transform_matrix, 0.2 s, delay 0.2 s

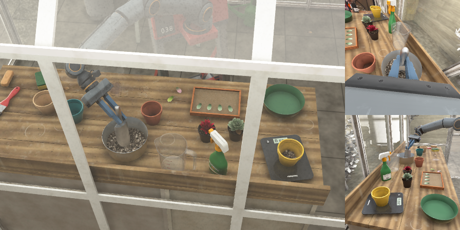R 593 -580 159, 72 39 -57, 50 -86 4, 18. Camera 1729 -769 1522, -60 22 -77, 38 92 -4
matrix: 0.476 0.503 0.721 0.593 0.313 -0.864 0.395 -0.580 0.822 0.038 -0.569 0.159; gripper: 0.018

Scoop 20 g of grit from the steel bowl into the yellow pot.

matrix: 0.495 0.504 0.708 0.605 0.331 -0.863 0.382 -0.568 0.804 0.045 -0.593 0.159; gripper: 0.000
